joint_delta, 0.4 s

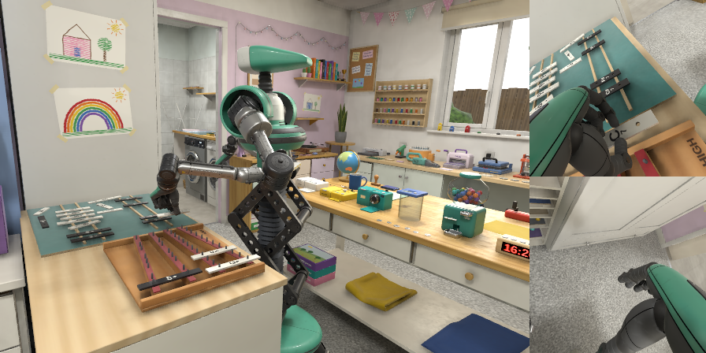R joints -15 8 0 138 0 -97 0, 316 -242 64, -24 -14 -96, 97 1 -24, 96, tips 15 -12 123, 21 106 124, 4 106 125, -13 107 122, -28 104 102. L joints -46 27 56 117 91 -86 -56, 190 439 79, -10 -18 -98, -83 56 -1, 8, tips 18 -30 107, 18 -62 108, 6 -45 62, -10 -42 56, -22 -42 51. Torso joints 322. Base. Camera -434 1376 442, 30 -93 -20, -95 -31 3

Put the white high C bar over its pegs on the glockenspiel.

Rt500500500 L445463604402555419349492t501491495i501510495m500501501r500500501l500500500 B500500500
